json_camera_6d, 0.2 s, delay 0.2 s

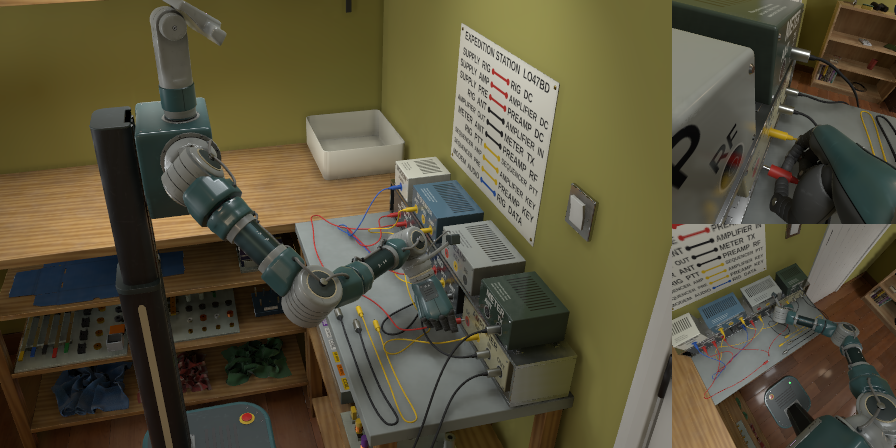R 273 237 1551, 42 70 58, 14 58 -80, 1, tips 19 34 106, 19 56 108, 7 45 62, -11 43 56, -23 42 51. Base. Camera 1031, -1 -86 -51
{"arm": {"position": [0.273, 0.237, 1.551], "rotation": [0.897, -0.417, -0.144, 0.143, 0.583, -0.800], "gripper": 0.001, "thumb": [0.019, 0.034, 0.106], "index": [0.019, 0.056, 0.108], "middle": [0.007, 0.045, 0.062], "ring": [-0.011, 0.043, 0.056], "little": [-0.023, 0.042, 0.051]}, "base": [0.000, 0.000, 0.000]}

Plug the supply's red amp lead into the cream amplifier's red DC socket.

{"arm": {"position": [0.254, 0.240, 1.547], "rotation": [0.898, -0.418, -0.141, 0.146, 0.583, -0.799], "gripper": 0.000, "thumb": [0.020, 0.045, 0.101], "index": [0.021, 0.045, 0.102], "middle": [0.007, 0.046, 0.061], "ring": [-0.011, 0.044, 0.054], "little": [-0.022, 0.042, 0.050]}, "base": [0.000, 0.000, 0.000]}
